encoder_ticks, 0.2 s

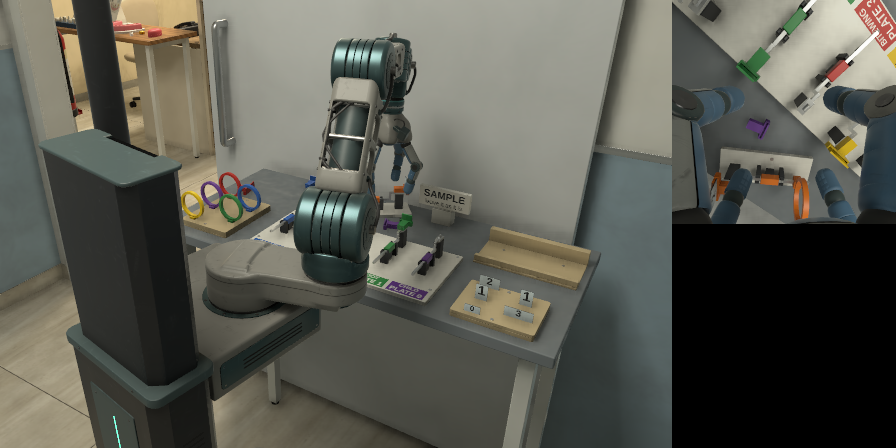R joints 66 -89 27 80 -6 78 -70, 501 27 142, -9 -2 -100, -17 99 0, 102, tips 0 -61 158, 61 0 158, 0 61 158, -61 0 158. Torso joints 573. Base. Camera -541 -725 682, 68 58 -45, 65 -76 1
2794,1032,2356,2958,1982,2935,1248,102,0,-61,158,61,0,158,0,61,158,-61,0,158,573,0,0,2048

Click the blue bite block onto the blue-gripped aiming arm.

2700,1072,2380,2907,1950,2953,1339,103,0,-61,157,61,0,157,0,61,157,-61,0,158,573,0,0,2048
